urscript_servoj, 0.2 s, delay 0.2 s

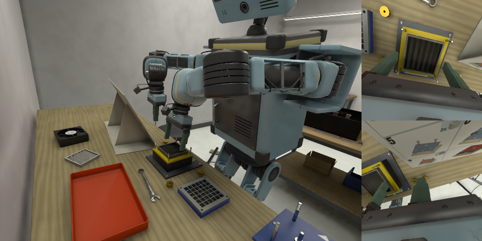R joints 100 56 -99 130 84 -83 74, 335 -224 140, -1 1 -100, 1 -100 -1, 0. L joints 102 2 -107 109 -102 77 -62, 316 -52 99, 14 2 -99, 14 -99 0, 104. Torso joints 504. Base. Camera 621 542 432, -45 -82 -34, -89 46 8
servoj([1.7513, 0.9744, -1.7296, 2.2711, 1.4688, -1.4435, 1.2930]) # right
rq_move(255) # right
servoj([1.7826, 0.0266, -1.8719, 1.9086, -1.7849, 1.3480, -1.0770]) # left
rq_move(14) # left
set_torso([0.504])
set_base([0.000, 0.000, 0.0000])

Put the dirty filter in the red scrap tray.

servoj([1.7553, 1.0253, -1.7268, 2.2719, 1.4710, -1.4541, 1.2515]) # right
rq_move(254) # right
servoj([1.7794, 0.0245, -1.8747, 1.9028, -1.7887, 1.3453, -1.0789]) # left
set_base([0.000, 0.000, -0.0001])
